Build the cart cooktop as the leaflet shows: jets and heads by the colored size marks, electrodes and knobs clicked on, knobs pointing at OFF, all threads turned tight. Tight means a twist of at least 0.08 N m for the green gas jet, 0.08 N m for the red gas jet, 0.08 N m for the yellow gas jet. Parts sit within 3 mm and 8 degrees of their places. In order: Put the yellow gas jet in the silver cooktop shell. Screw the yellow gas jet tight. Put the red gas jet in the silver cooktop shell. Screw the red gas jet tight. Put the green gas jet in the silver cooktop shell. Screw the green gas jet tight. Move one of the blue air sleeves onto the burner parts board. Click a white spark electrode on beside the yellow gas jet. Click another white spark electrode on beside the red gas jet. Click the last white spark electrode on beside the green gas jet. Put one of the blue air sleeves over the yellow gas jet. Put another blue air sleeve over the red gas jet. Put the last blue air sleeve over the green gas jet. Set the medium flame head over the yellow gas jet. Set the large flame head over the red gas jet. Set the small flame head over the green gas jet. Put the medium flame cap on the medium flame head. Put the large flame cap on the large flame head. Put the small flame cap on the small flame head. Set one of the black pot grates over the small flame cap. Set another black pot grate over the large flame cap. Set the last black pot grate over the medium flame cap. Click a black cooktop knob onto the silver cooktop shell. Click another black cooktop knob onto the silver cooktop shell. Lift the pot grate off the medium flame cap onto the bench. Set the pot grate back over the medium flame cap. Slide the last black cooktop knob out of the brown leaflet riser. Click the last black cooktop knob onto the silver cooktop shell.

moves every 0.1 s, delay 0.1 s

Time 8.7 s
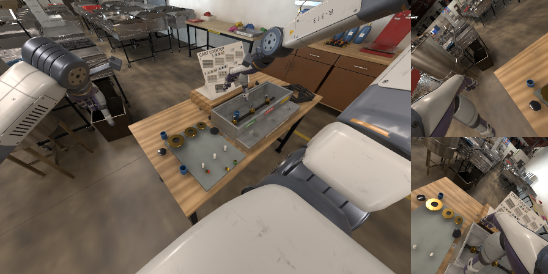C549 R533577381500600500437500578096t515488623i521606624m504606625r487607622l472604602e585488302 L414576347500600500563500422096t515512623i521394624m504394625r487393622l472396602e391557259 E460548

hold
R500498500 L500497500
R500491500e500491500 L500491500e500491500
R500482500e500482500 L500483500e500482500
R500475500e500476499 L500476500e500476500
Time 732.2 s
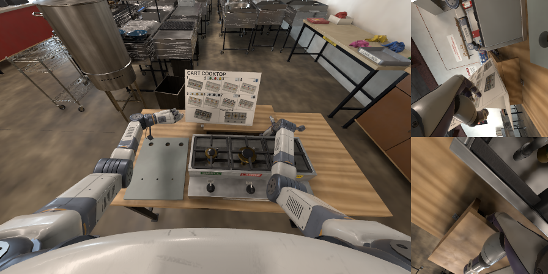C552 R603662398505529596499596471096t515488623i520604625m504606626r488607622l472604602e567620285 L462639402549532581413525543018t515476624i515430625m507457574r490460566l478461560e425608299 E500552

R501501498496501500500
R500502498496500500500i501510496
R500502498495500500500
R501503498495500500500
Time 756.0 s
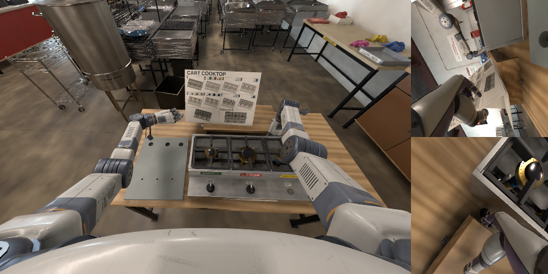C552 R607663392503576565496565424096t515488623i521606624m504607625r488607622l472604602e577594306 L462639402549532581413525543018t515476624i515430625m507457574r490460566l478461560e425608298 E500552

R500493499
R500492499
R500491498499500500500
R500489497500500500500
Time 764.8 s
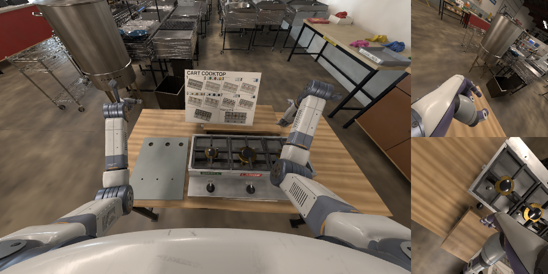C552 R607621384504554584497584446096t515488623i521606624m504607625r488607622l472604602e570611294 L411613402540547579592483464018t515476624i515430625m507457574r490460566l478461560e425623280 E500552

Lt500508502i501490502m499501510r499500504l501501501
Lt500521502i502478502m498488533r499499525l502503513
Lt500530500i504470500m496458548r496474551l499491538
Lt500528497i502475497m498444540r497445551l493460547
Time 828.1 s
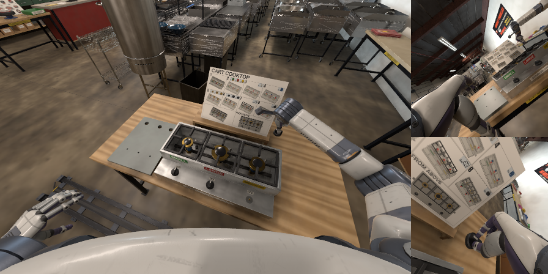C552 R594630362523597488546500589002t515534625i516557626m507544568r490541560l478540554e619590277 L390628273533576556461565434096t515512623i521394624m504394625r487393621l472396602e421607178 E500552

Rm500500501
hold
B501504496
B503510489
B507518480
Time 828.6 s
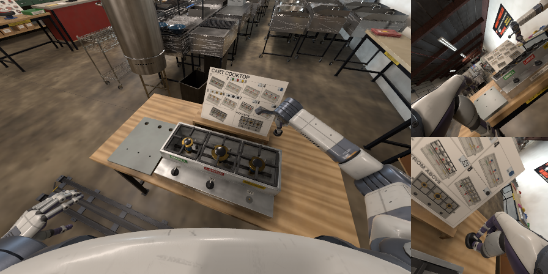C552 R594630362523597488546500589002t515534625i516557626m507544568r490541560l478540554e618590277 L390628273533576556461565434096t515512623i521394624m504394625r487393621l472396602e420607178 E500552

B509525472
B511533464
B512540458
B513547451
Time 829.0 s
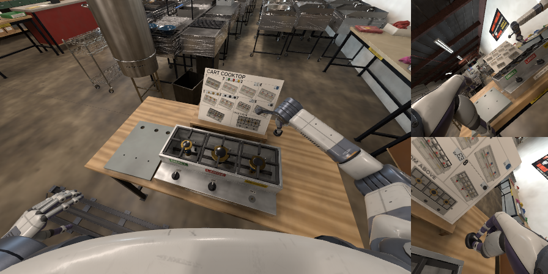C552 R594630362523597488546500589002t515534625i516557626m507544568r490541560l478540554e618590277 L390628273533576556461565434096t515512623i521394624m504394625r487393621l472396602e420607178 E500552

B513553445
B512559440
B510564437
B508568434
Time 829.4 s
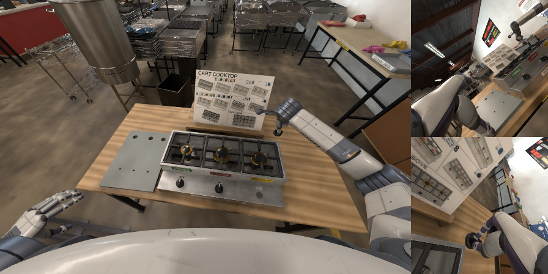C552 R594630362523597488546500589002t515534625i516557626m507544568r490541560l478540554e618590277 L390628273533576555461565434096t515512623i521394624m504394625r487393621l472396602e420607178 E500552

B505572431
B502573430
B498573430
B493571431
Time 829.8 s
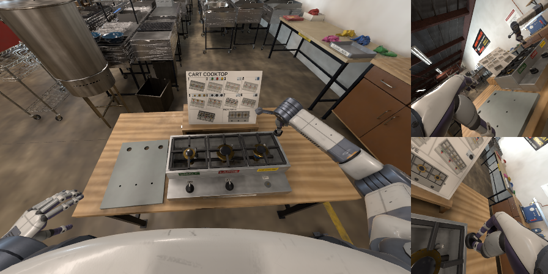C552 R594630362523597488546500589002t515534625i516557626m507544568r490541560l478540554e618590277 L390628273533576555461565434096t515512623i521394624m504394625r487393621l472396602e420607178 E500552

B490570431
B488566434
B486561439
R500501501 B484555444
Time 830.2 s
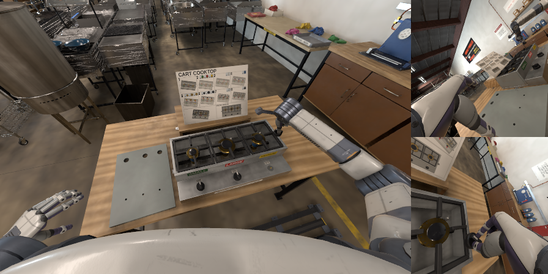C552 R594630363523597488546500589002t515534625i516557626m507544568r490541560l478540554e619590277 L390628273533576555461565434096t515512623i521394624m504394625r487393621l472396602e421607178 E500552

B483548449
B484540455
B486534462
B488527469
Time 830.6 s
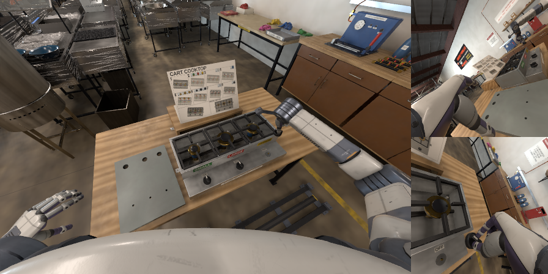C552 R594630363523597488546500589002t515534625i516557626m507544568r490541560l478540554e619591277 L390628273533576555461565434096t515512623i521394624m504394625r487393621l472396602e421607178 E500552

B490520477
B493513485
hold
hold
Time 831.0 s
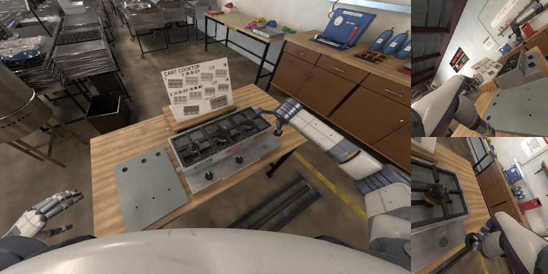C552 R594630362523597488546500589002t515534625i516557626m507544568r490541560l478540554e619590277 L390628273533576555461565434096t515512623i521394624m504394625r487393621l472396602e421607178 E500552

hold
hold
hold
hold
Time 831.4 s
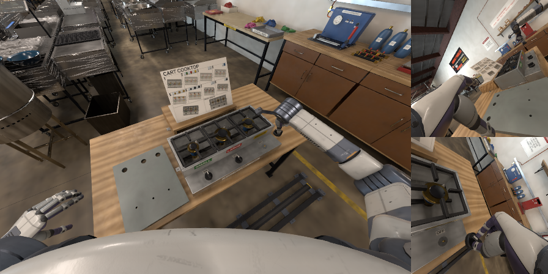C552 R594630362523597488546500589002t515534625i516557626m507544568r490541560l478540554e618590277 L390628273533576555461565434096t515512623i521394624m504394625r487393621l472396602e420607178 E500552

hold
hold
hold
R500504500500502500500
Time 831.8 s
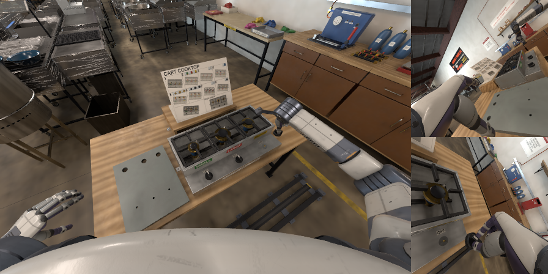C552 R594630362523597488546500589002t515534625i516557626m507544568r490541560l478540554e619590277 L390628273533576556461565434096t515512623i521394624m504394625r487393621l472396602e421607178 E500552

R498509500500505500500
R497518500500509500500
R496525500500513500500
R496530500500516500500
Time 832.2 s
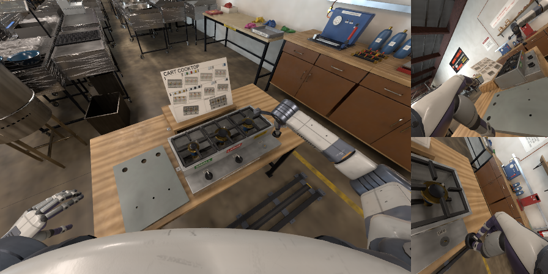C552 R594633363522597487551500586002t515534625i516557626m507544568r490541560l478540554e616593278 L390628273533576556461565434096t515512623i521394624m504394625r487393621l472396602e420607178 E500552

R496532500500517500500
R496532500500517499500
R496531500500517499500
R497522500500517500500
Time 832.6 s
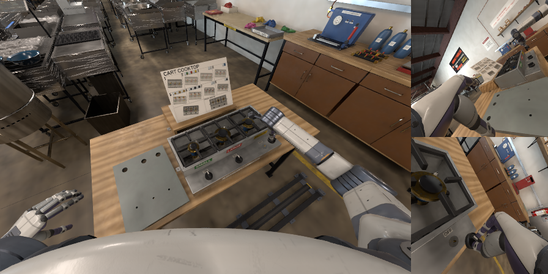C552 R592647362518597482571500571002t515534625i516557626m507544568r490541560l478540554e608600281 L390628273533576556461565434096t515512623i521394624m504394625r487393621l472396602e420607178 E500552

R499513500500517500500
R500507501500515500500
R500505501500511500500
R500503500500506500500
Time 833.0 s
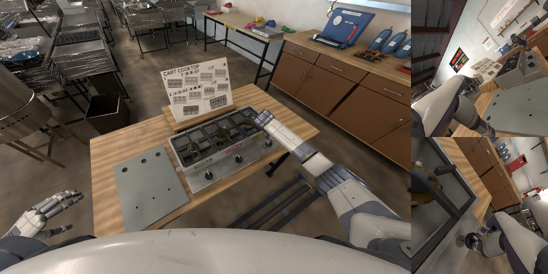C552 R591654362513597478585500552002t515534625i516557626m507544568r490541560l478540554e601604285 L390628273533576556461565434096t515512623i521394624m504394625r487393621l472396602e420607178 E500552

hold
hold
hold
hold
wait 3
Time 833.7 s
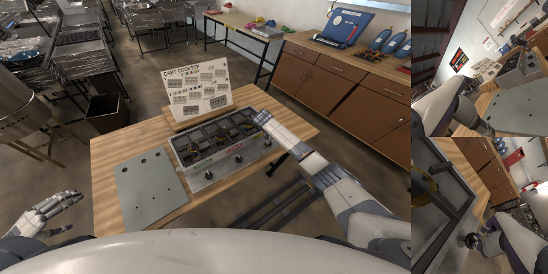C552 R591655362512597477588500547002t515534625i516557626m507544568r490541560l478540554e599604286 L390628273533576556461565434096t515512623i521394624m504394625r487393621l472396602e420607178 E500552

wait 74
R499500501501501500500
R497501502
R495502502502500501500e500499502
R495502502
R496501502502500501500
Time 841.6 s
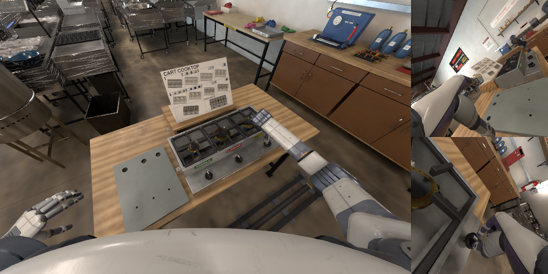C552 R590655363512597479588500547002t515534625i516557626m507544568r490541560l478540554e599604286 L390628273533576556461565434096t515512623i521394624m504394625r487393621l472396602e421607178 E500552

R497503502
R498505501
R499506500
R500506500
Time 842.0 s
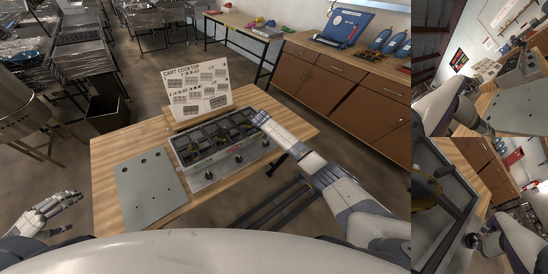C552 R589656364511597480588500547002t515534625i516557626m507544568r490541560l478540554e599604287 L390628273533576556461565434096t515512623i521394624m504394625r487393621l472396602e420607178 E500552

R500506500
R500506500
R500506500
R500506500
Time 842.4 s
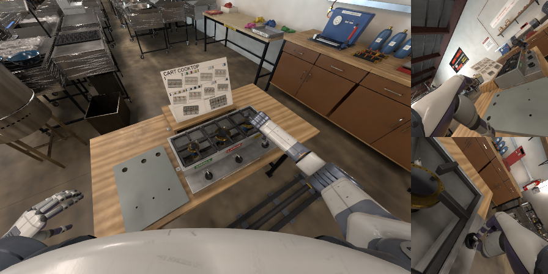C552 R589659364511597480588500547002t515534625i516557626m507544568r490541560l478540554e598605286 L390628273533576556461565434096t515512623i521394624m504394625r487393621l472396602e420607178 E500552

R500505500
hold
R500500500t500507498
Rm500500499
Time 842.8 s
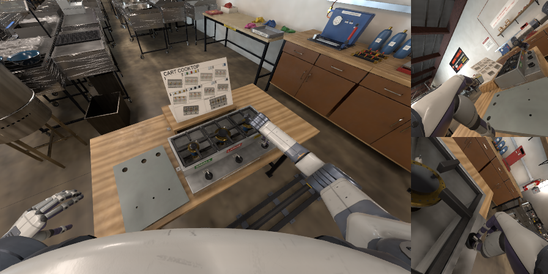C552 R589660364511597480588500547002t515534625i516557626m507544568r490541560l478540554e598605286 L390628273533576556461565434096t515512623i521394624m504394625r487393621l472396602e421607178 E500552

Ri501493498
hold
hold
hold
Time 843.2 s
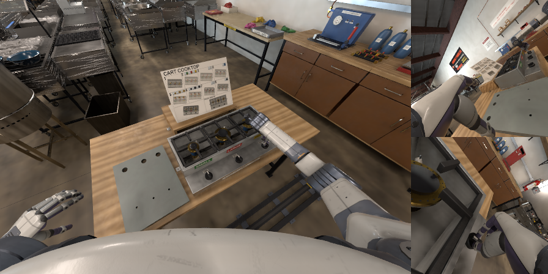C552 R589660364511597480588500547002t514534625i516557626m507544568r490541560l478540554e597605286 L390628273533576556461565434096t515512623i521394624m504394625r487393621l472396602e421607178 E500552

Rt501506498i501494498
hold
hold
Rt501508498i501491497
R500501500500502500500t501509498i502490497m500500499r500500499l501501499
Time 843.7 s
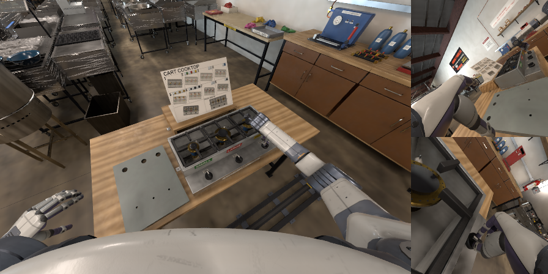C552 R589660364511597480588500547002t515534625i516557626m507544567r490541560l478540554e597605286 L390628273533576556461565434096t515512623i521394624m504394625r487393621l472396602e420607178 E500552

R500502500500503500500m500500498r500501498
R500504500m500500497l500501498
R500507500t502511496i502489496r500501498
R500509500t502513496i502487496m500500498r500501498
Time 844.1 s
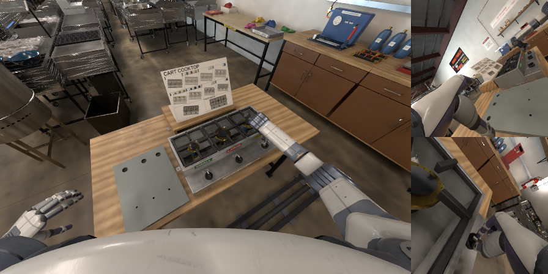C552 R589660364511597480590499544002t514534625i516556626m507544565r490542558l478541553e597606287 L390628273533576556461565434096t515512623i521394624m504394625r487393621l472396602e421607178 E500552

R500512500499500501500t502515495i502487495l500500499
R500514500t503518494i503484494m500501498
R500516500t503520493i503482492r500500499
R499518500
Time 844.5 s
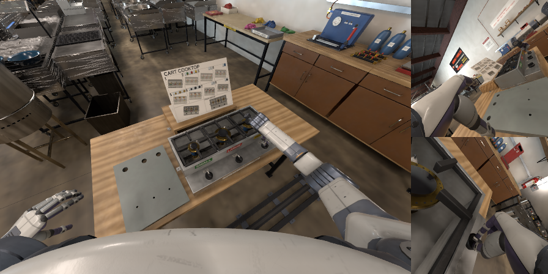C552 R590661365510598481590499544002t514533625i516555626m507545564r490543557l478541552e597606288 L390628274533576556461565435096t515512623i521394624m504394625r487393621l472396602e421608179 E500552

R501502502499500500500
hold
hold
R501502501i503484494
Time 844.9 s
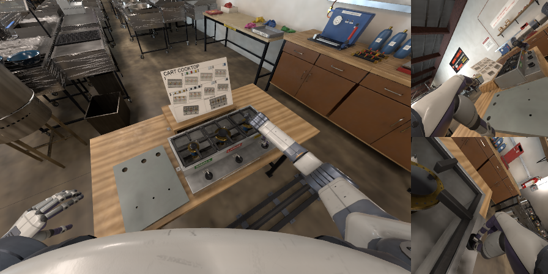C552 R589660364511597480590499544002t513533625i516554625m507545563r490543556l478541551e596606287 L390628273533576556461565434096t515512623i521394624m504394625r487393621l472396602e421607178 E500552

hold
hold
R501502502t502512496i502490496
Rt500502499i500499499
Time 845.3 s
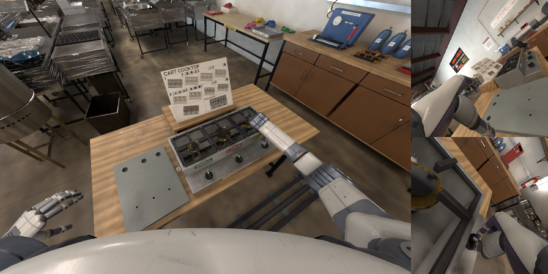C552 R589660364511597480590499544002t514533625i517554625m507545563r490543556l478541551e596606287 L390628273533576556461565434096t515512623i521394624m504394625r487393621l472396602e421607178 E500552

R501501502t500499500i500502500
Rt500497500i499505500
Rt501494500i499510500m500500502r500499501l500499501
Rt501493500i498513500r500498504l501499504
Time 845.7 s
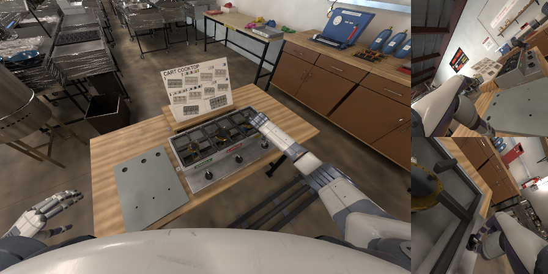C552 R589660364510597480590499544006t513530625i517555625m507545563r490543556l478541551e596606287 L390628273533576556461565434096t515512623i521394624m504394625r487393621l472396602e421607178 E500552

Rt502494499i498512500m500498507r500499504l501499503
R499501500i499504500m499498508r500497504l501499506
Rt501502500r500499505
Ri500498500m499501504l500499504
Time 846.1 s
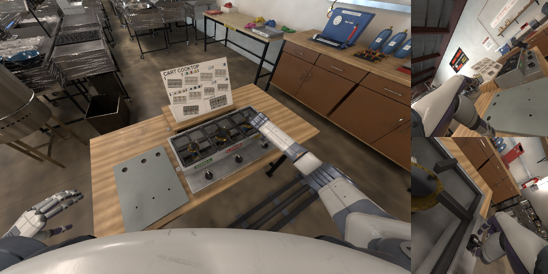C552 R589661364510597480590499544018t515523624i515569625m506543570r490540561l479539556e596606287 L390628273533576556461565434096t515512623i521394624m504394625r487393621l472396602e420607178 E500552

Rt500504500m500500502r500501503l500500502
Rt500502500i500498500m500500502r500500502
Rm500500502
Rr500500501
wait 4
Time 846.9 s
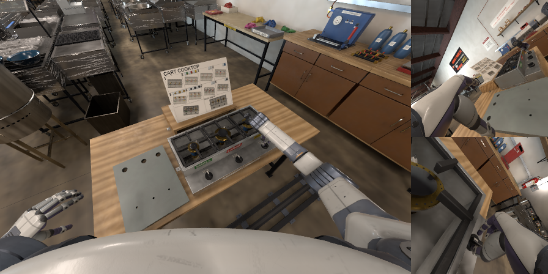C552 R589661364510597480590499544013t515527624i515567625m506543574r490540566l478539559e596606287 L390628273533576556461565434096t515512623i521394624m504394625r487393621l472396602e420607178 E500552

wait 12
R501490499
R502479496
R508469486
R514466476
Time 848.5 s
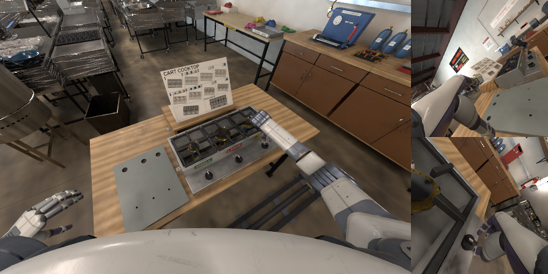C552 R590657364511597480590499544013t515527624i515567625m506543574r490540566l478539559e598605286 L390628273533576556461565434096t515512623i521394624m504394625r487393621l472396602e421607178 E500552

R518463469
R519463466e533486477
R518464468e531484479
R516469472
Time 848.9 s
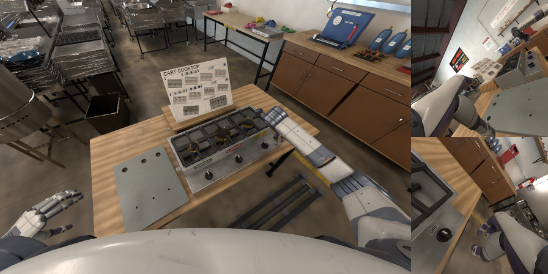C552 R597640351511598481590499544013t515527624i515567625m506543574r490540566l478539559e609601278 L390628273533576556461565434096t515512623i521394624m504394625r487393621l472396602e420608178 E500552

R512476479
R508484486e516485492
R505492493e511487497
R502497498e505493500
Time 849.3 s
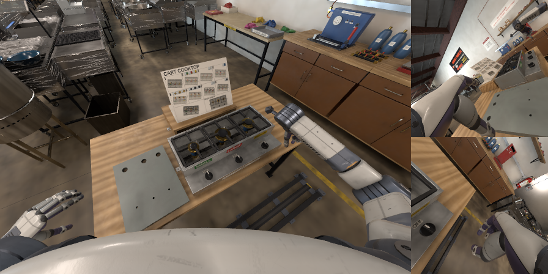C552 R601631343511598481590499544013t515527624i515567625m506543574r490540566l478539559e618596272 L390628273533576556461565434096t515512623i521394624m504394625r487393621l472396602e421608178 E500552

hold
hold
hold
hold
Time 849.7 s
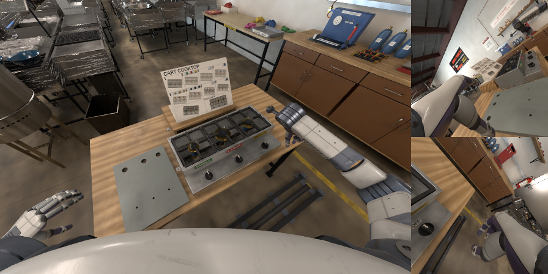C552 R601631342511597480590499544013t515527624i515567625m506543574r490540566l478539559e620594272 L390628273533576556461565434096t515512623i521394624m504394625r487393621l472396602e421607178 E500552

hold
hold
hold
hold
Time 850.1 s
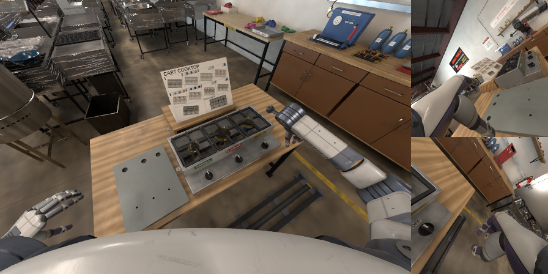C552 R601631342510597480590499544013t515527624i515567625m506543574r490540566l478539559e620594272 L390628273533576556461565434096t515512623i521394624m504394625r487393621l472396602e420607178 E500552

hold
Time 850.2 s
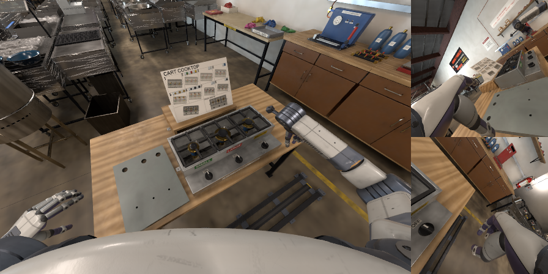C552 R601631342510597480590499544013t515527624i515567625m506543574r490540566l478539559e620594272 L390628273533576556461565434096t515512623i521394624m504394625r487393621l472396602e421607178 E500552

hold
hold
hold
hold
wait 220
done
